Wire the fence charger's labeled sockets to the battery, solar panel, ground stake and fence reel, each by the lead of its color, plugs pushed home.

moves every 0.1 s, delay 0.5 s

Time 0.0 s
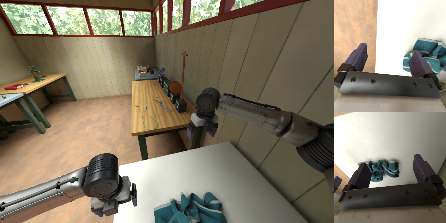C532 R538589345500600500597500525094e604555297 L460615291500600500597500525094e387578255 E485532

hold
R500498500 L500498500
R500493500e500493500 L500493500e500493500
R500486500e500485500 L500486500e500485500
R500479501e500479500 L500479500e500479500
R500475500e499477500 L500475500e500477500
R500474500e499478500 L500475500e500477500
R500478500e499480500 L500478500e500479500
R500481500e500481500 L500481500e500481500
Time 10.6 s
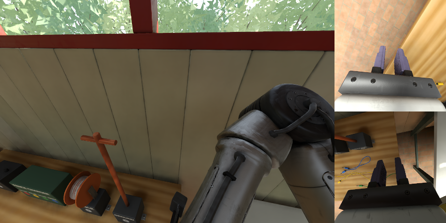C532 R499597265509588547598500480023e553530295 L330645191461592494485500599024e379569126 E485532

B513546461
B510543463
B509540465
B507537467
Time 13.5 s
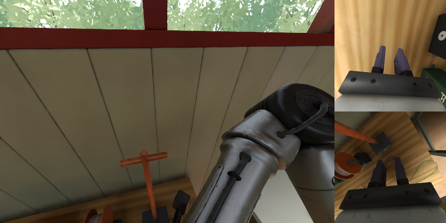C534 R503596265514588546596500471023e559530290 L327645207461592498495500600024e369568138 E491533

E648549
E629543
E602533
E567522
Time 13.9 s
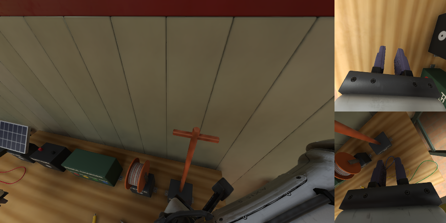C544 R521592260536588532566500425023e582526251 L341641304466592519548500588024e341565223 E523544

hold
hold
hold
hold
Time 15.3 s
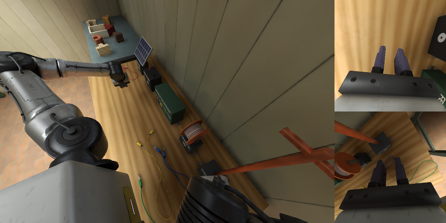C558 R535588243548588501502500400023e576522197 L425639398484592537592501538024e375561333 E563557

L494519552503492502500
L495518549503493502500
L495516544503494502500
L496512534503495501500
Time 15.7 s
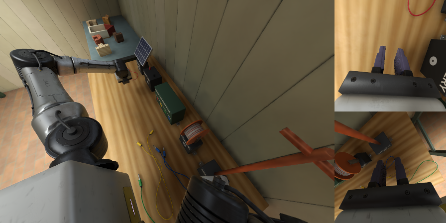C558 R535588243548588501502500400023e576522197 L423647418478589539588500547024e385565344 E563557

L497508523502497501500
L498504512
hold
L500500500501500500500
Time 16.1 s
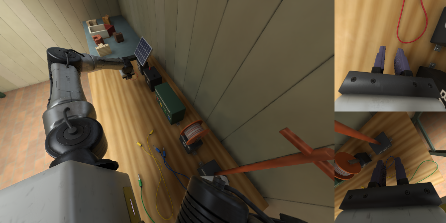C558 R535588243548588501502500400023e576522197 L421654436473587540583501555024e402571355 E563557

hold
L500500500
L499501501
L496507506
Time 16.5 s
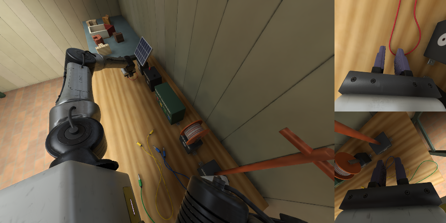C558 R535588243548588501502500400023e576522197 L420656443471586541582500558024e408574359 E563557

L493513511500499500500
L491520514
L491523513
L495521508
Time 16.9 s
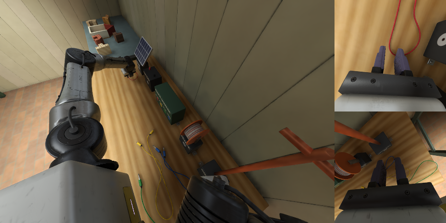C558 R535588243548588501502500400023e576522197 L420656443471586542582500558024e408574359 E563557

L498516503
hold
L500502500
L500501500
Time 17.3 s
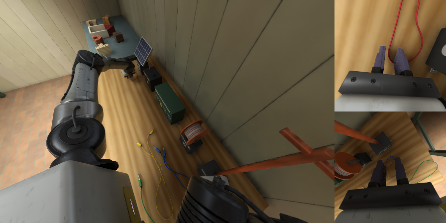C558 R535588243548588501502500400023e576522196 L417664448471586541581500558024e417579362 E563557

L500501500
L500501500500500500477
hold
hold
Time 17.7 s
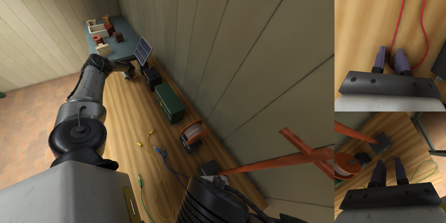C558 R535588243548588501502500400023e576522196 L416668448470586541581500558024e420582362 E563557

hold
hold
hold
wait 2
L500500498
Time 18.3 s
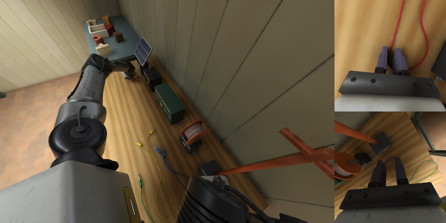C558 R535588243548588501502500400023e576522196 L417668449471586541581500558007e420582362 E563557

L500497491
L501494481
L503493469499502499500
L506494460498505499500
Re500500500 L508496454498507499500e459483481
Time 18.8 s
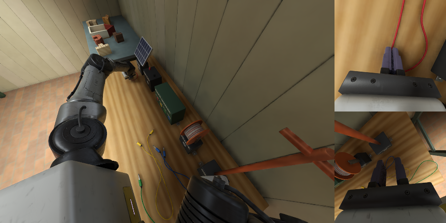C558 R535588243548588501502500400023e576522197 L417668448471586541581500558002e420582362 E563557

L509498451498508498500
L511501449497507498500
L512501450497506499500
L515500451497505499500
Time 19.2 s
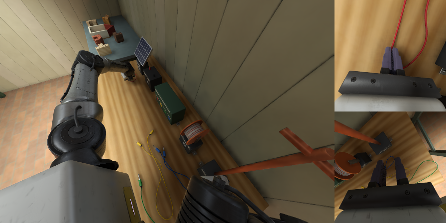C558 R535588243548588501502500400023e576522196 L417665439472587541582500557002e407574358 E563557

L516501451497505499500
L518501452497504499500e487497490
L519501453497503499500e490499492
L520501453497503499500e494499495
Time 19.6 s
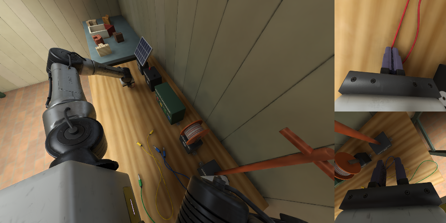C558 R535588243548588501502500400023e576522196 L422664418478588542588500548002e393569350 E563557

L520502453497503499500e496499497
L520502453498503499500
L519501454498503499500
L518502459
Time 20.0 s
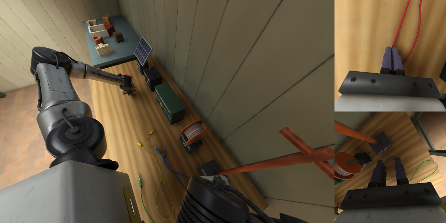C558 R535588243548588501502500400023e576522196 L429664398482590540591500542002e387567346 E563557

L515504466498501500500
L512506475
L509506482
L505504491
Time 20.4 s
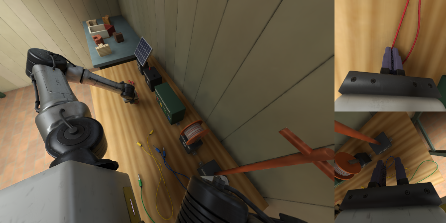C558 R535588243548588501502500400023e576522197 L437665378485591538593500538002e387567345 E563557

hold
L500500500
hold
L500500500
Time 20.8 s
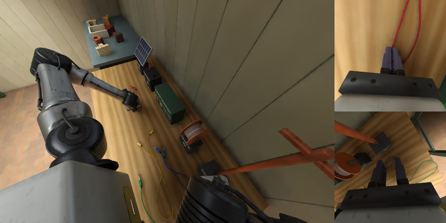C558 R535588243548588501502500400023e576522197 L443667365486592537593500536002e391568348 E563557

hold
L499500500500501500521
L500500500
L500500500500500500500
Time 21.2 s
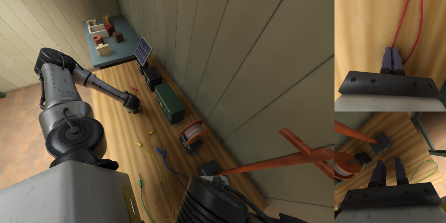C558 R535588243548588501502500400023e576522197 L444667363486592536593500536002e391568349 E563557

hold
hold
hold
L499496499
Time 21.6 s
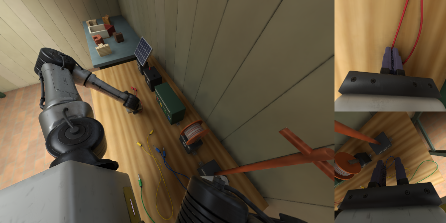C558 R535588243548588501502500400023e576522197 L444667363486592536593500536002e391568349 E563557

L496488498
L493480503500499500500e481493485
L491475514500498500500e479492482
L493473528500496500500e483493485
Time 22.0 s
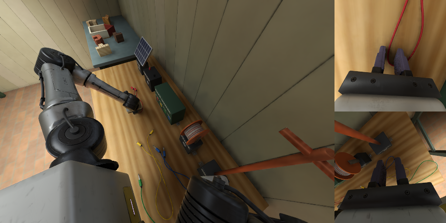C558 R535588243548588501502500400023e576522197 L444667363486592536593500536023e391568349 E563557

L494475540500495500500e491496491
L495480547500494500500
L495486550500494500500
L496493551500494500500
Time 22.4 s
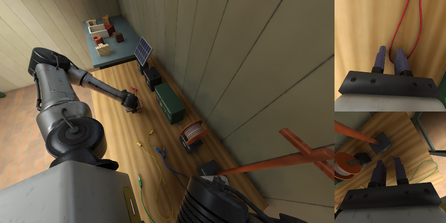C558 R535588243548588501502500400023e576522197 L442661364486592536593500537023e385566344 E563557

L496501552501493500500
L496507550501494500500
L496511545500495500500
L497511537500495500500
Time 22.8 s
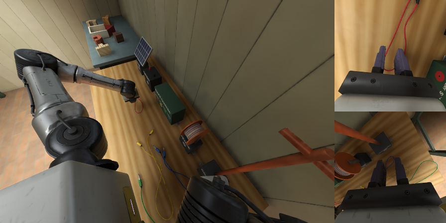C558 R535588243548588501502500400023e576522197 L439651384483592534589500545023e383565342 E563557

L497509526
L498506515501498501500
hold
hold
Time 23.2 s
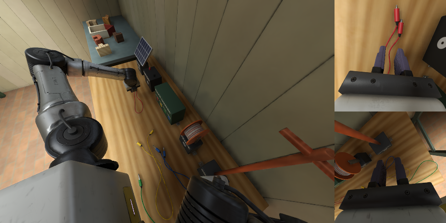C558 R535588243548588501502500400023e576522197 L437653402480592533586500552023e391567348 E563557

hold
hold
L501509500500499499500
L502518500500497499500
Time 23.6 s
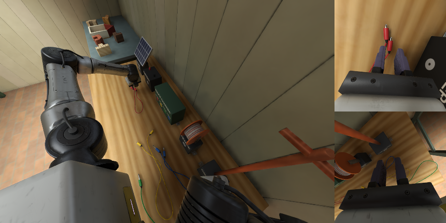C558 R535588243548588501502500400023e576522197 L436656412478592532583500556023e396569352 E563557

L502524500500497500500
L502525500500498500500
L501521500
L500515499
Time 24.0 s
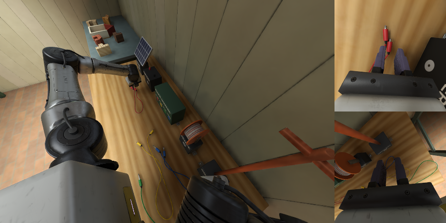C558 R535588243548588501502500400023e576522197 L437657412478592532583500556023e396569352 E563557

L500508500
hold
hold
L500503500500500500477
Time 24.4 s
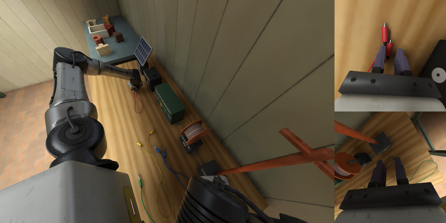C558 R535588243548588501502500400023e576522197 L437667412477592532581500559023e402571356 E563557

hold
hold
hold
hold
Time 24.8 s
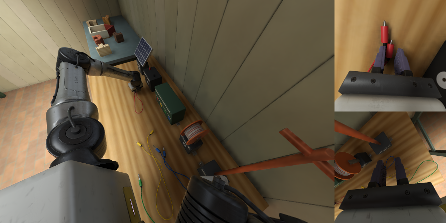C557 R535588243548588501502500400023e576522197 L437668412477592531581500559024e403572356 E563557

hold
L500501500
L500493500
L500483499
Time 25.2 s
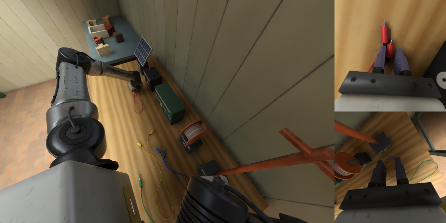C557 R535588243548588501502500400023e576522197 L437668412477592531581500559014e403572356 E563557

L501473498500504500500e483495490
L502471496500509500500e479494488
L504478493500514500500e481495489
L505488491500517500500e485496490
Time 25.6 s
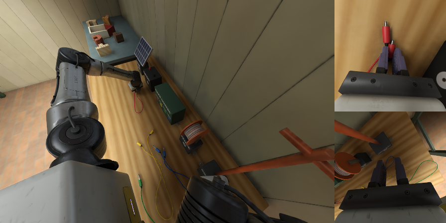C558 R535588243548588501502500400023e576522197 L437667412477592531581500559013e402571356 E563557

L506494490500519500500
L505495490500519500500
L505495490500519500500
L506495490500519500500
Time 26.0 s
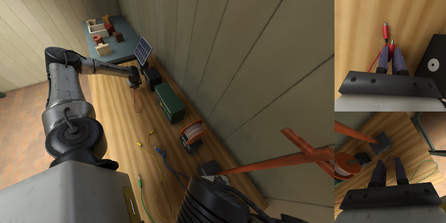C558 R535588243548588501502500400023e576522196 L438656410481592534587500549013e395569351 E563557

L506495489500519500500
L505495489500519500500
L505495489500519500500
L505495489500519500500
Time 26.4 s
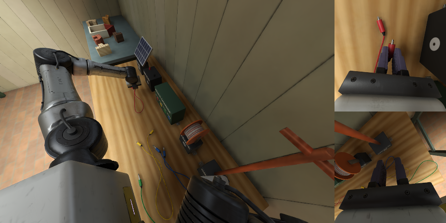C558 R535588243548588501502500400023e576522196 L440654406491592538597500523013e390567348 E563557

L506496489500519500500
L506496489500519500500e491497492
L506497489499519499500
L505497489499519499500
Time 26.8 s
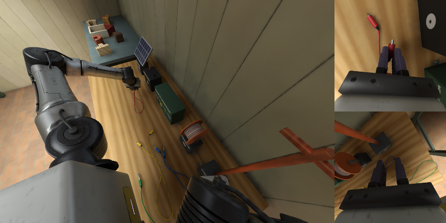C558 R535588243548588501502500400023e576522196 L443652402502592539600500495013e386565344 E563557

L505498489500519500500
L506497488500519500500
L505498488500519500500
L504498489500519500500
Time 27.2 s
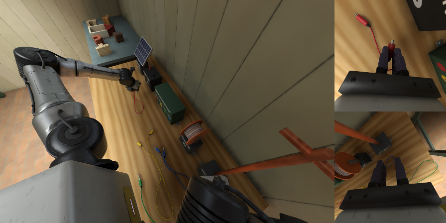C558 R535589243548588501502500400023e576522197 L446651396514592536593499464013e383563341 E563557

L505499488500519500500
L506498488500519500500e499497498
L505498488500519500500e498498497
L505499489500519500500
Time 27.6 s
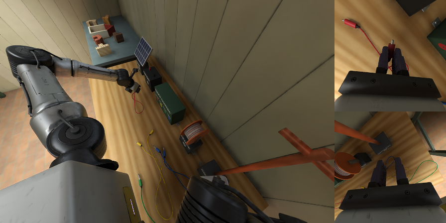C558 R535589243548588501502500400023e576522197 L447650392523592532582500442013e381560340 E563557

L509501491500517500500
L513504495500515500500
L515507501500509500500
L515509505
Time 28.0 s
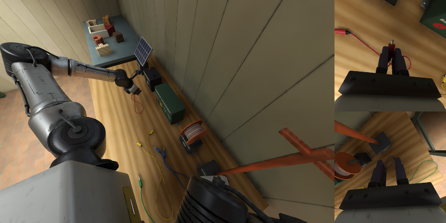C558 R535588243548588501502500400023e576522196 L450648387530592524563500422013e380558339 E563557

L509506504
L503502502500500500500
hold
hold
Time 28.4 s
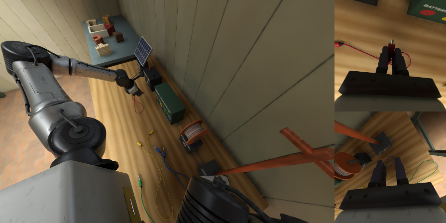C558 R535588243548588501502500400023e576522196 L454650385535592518545500411013e383559341 E563557

L507502497
L513504493
L521507488
L526509485
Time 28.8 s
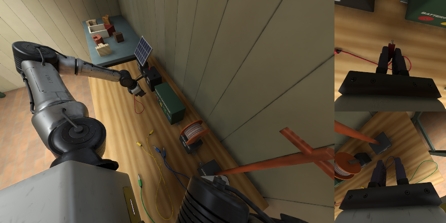C558 R535588243548588501502500400023e576522196 L457651386535592517545500411013e385560343 E563557

L528511484
L527510485
L521507489
L515505492
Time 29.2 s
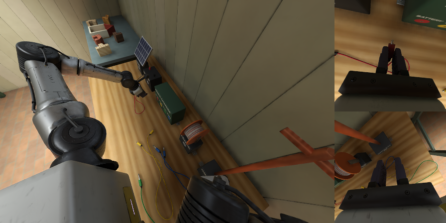C558 R535588243548588501502500400023e576522196 L463653383535592518545500411013e387561345 E563557

L507503496
hold
hold
hold
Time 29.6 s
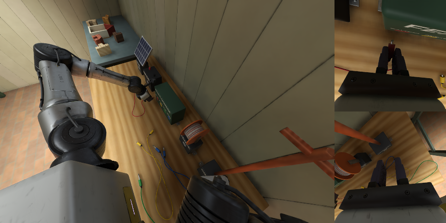C558 R535588243548588501502500400023e576522196 L472657377535592518545500411013e394565350 E563557

hold
L504499502
L508499504500500499500
L509499504
L507500503501500499500
L508498504
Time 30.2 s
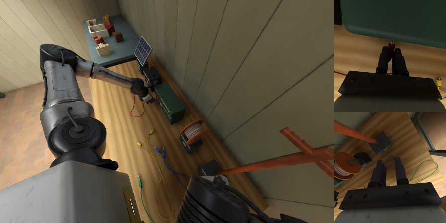C558 R535588243548588501502500400023e576522196 L474658376535592517545500411013e395566351 E563557

L511496506502500498500
L512495507502500496500
L513494508
L515494508502500496500
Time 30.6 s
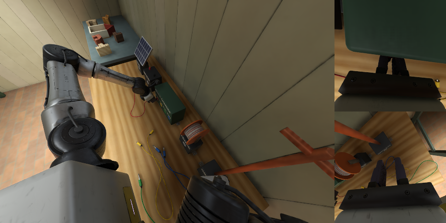C558 R535588243548588501502500400023e576522196 L477658377535592517545500411013e397567353 E563557

L517494509503500495500
hold
hold
hold
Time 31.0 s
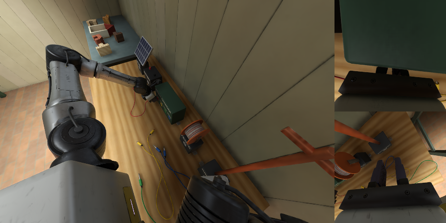C558 R535588243548588501502500400023e576521197 L479657378536592518545500411013e398567354 E563557

L511495507502501497500
L505497504501501499500
L502498502500500499500
L499499500500500500500
hold
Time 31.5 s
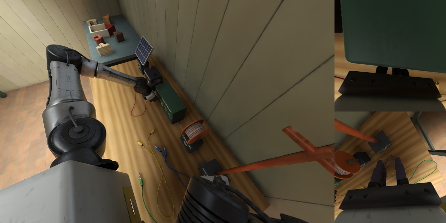C558 R535588243547588501502500400023e576521197 L479657378536592518545500411013e399567354 E563557

hold
hold
L499499499500500500510
hold
